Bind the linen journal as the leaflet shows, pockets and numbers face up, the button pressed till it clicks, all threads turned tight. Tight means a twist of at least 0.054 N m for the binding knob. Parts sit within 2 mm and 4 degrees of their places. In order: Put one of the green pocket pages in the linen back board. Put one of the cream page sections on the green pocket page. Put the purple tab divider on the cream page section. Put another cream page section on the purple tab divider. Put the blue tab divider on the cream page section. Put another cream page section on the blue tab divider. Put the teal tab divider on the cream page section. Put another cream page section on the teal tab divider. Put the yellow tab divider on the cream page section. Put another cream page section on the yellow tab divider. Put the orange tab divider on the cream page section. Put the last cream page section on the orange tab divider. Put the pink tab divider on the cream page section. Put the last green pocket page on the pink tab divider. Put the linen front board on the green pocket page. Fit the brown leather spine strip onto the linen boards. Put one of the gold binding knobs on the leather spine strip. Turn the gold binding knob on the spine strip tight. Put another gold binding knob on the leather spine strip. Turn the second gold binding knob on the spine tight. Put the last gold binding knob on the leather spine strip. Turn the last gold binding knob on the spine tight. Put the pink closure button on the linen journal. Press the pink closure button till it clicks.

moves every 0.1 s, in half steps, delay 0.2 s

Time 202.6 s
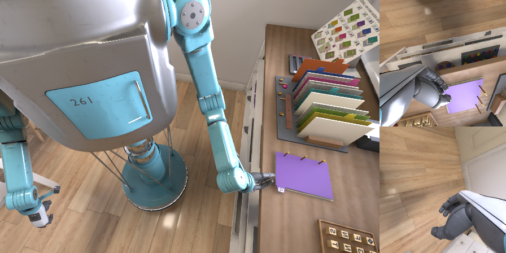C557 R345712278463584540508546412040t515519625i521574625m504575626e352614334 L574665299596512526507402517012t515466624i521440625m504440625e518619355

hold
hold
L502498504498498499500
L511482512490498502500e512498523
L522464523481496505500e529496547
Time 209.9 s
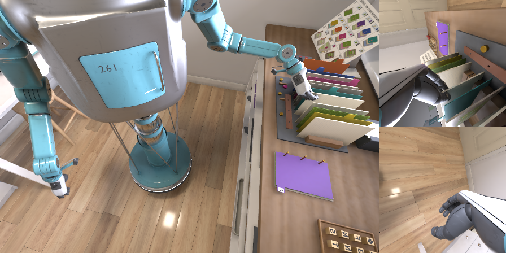C557 R353712306463584540508546412040t515519625i521574625m504575626e360614363 L634643383583555496510493599001t515462625i521446626m504446626e531605430

Lt504470485i499516491m500507495
Lt504469485i499519491m500509495
Li497518491
hold
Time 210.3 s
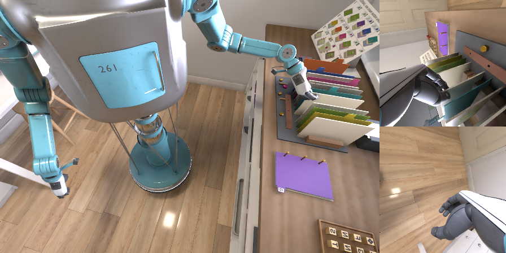C557 R353712306463584540508546412040t515519625i521574625m504575626e360614363 L634643383583555496510493599000t516460624i524447625m504446624e531605429

Li499519491
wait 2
L502482501497502500500
L500466503493508502500
L501456506489516504500
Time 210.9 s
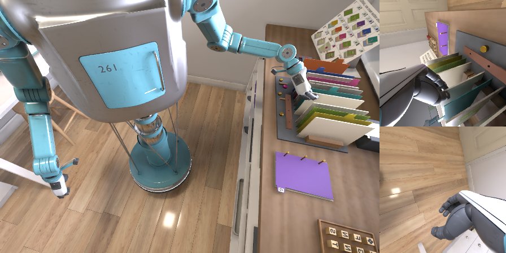C557 R353712306463584540508546412040t515519625i521574625m504575626e360614363 L634643383583555496510493599000t515459624i522447625m503446624e531605430

L501446506485522503500
L502422504489516501500
L502400501496508499500
L500390500
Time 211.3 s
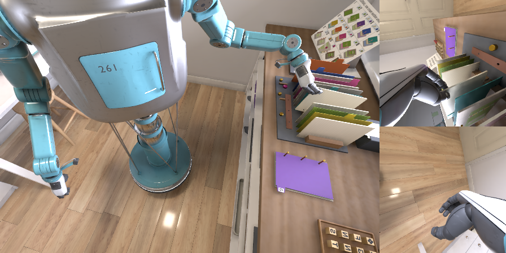C557 R353712306463584540508546412040t515519625i521574625m504575626e360614363 L634634384581556482521501598000t515459624i522447625m503446625e534602432

L500390500t503472486i498520490m502510495
L500392500
L501394496
L501402477
